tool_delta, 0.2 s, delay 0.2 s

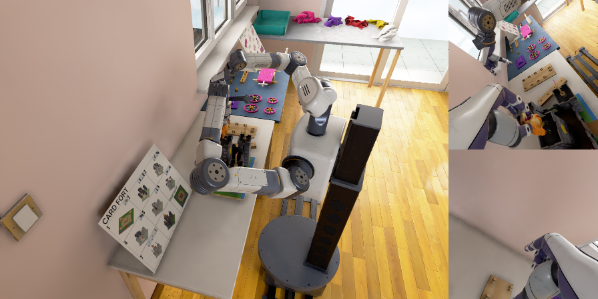R -48 788 1357, 0 100 0, -93 0 37, 70, tips 15 -12 123, 16 101 125, 7 44 75, -9 40 66, -21 39 59. L -10 723 1023, -4 100 2, -11 2 -99, 2, tips 14 -37 124, 24 -56 125, 6 -52 125, -10 -42 58, -22 -41 52. Base. Camera 1060, -1 65 76, 100 2 0

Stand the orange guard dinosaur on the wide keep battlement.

R500500500500500500501t500500500i500503499m500500500r500500500l500500500 L501499512500499498498t502495499i499506498m500500500r500500500l500500500 B500500500
